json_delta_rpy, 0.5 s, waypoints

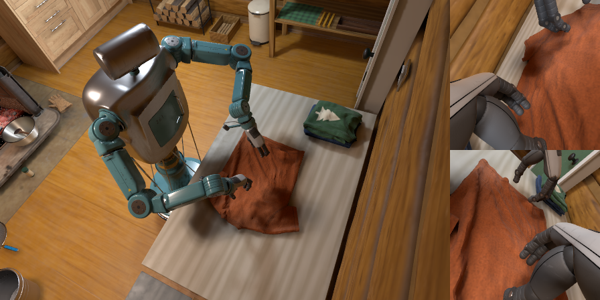R 544 -137 88, 7 -4 -100, 39 92 -1, 50, tips 15 15 125, 21 79 126, 4 79 126. L 535 82 93, 6 10 -99, -89 45 0, 50, tips 15 -14 124, 21 -79 126, 4 -79 125. Base. Camera 846 -587 1223, -33 45 -83, 89 44 -11

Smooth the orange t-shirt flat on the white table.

{"right": {"position": {"x": -47.3, "y": 2.8, "z": -25.5}, "rotation": {"roll": 2.1, "pitch": 4.4, "yaw": 8.8}, "thumb": {"thumb_x": 0.1, "thumb_y": 0.5, "thumb_z": 0.0}, "index": {"index_x": 0.1, "index_y": 0.6, "index_z": 0.0}, "middle": {"middle_x": 0.1, "middle_y": -0.6, "middle_z": 0.2}}, "left": {"position": {"x": 73.2, "y": -130.3, "z": -24.7}, "rotation": {"roll": 5.3, "pitch": -3.0, "yaw": -29.3}, "thumb": {"thumb_x": 0.0, "thumb_y": 0.8, "thumb_z": 0.1}, "index": {"index_x": 0.0, "index_y": -0.6, "index_z": 0.1}, "middle": {"middle_x": 0.0, "middle_y": -0.2, "middle_z": 0.0}}, "base": {"forward": 0.1, "left": 0.0, "turn_left": 0.0}}
